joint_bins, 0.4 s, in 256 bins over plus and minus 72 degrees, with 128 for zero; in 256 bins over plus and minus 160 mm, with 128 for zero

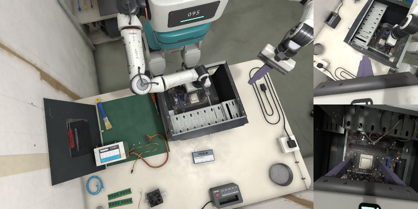R joints 71 9 -104 101 -123 79 98, 380 20 737, 20 0 -98, 1 -100 0, 112. L joints 79 71 -64 121 -83 80 -4, 430 231 1001, 24 -34 -91, -82 -58 0, 0. Torso joints 343. Base. Camera 609 -260 1802, -22 5 -97, 25 97 -1

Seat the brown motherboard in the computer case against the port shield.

128 128 128 129 127 129 130 204 128 128 128 128 128 128 128 1 128 128 128 128
